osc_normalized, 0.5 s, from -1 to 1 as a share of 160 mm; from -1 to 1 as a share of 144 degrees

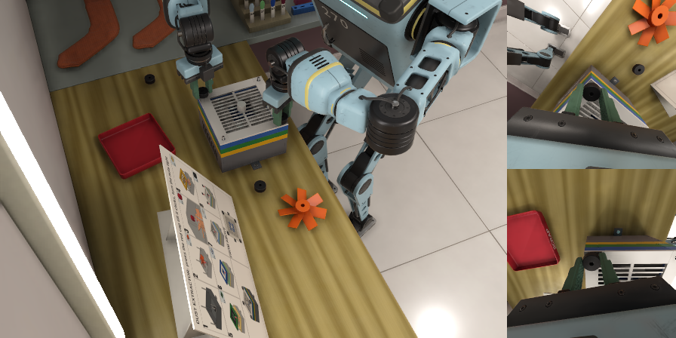R 479 -168 143, 0 -1 -100, -99 12 0, 30. L 379 39 143, 0 0 -100, 99 17 0, 29. Base. Camera 1068 720 1240, -39 -44 -81, -76 65 0

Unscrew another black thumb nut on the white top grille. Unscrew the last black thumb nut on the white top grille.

[0.000, 0.000, 0.000, 0.000, 0.000, 0.348, 1.00, 0.003, 0.004, 0.000, 0.000, 0.000, 0.350, 0.99, 0.000, 0.000, 0.000]
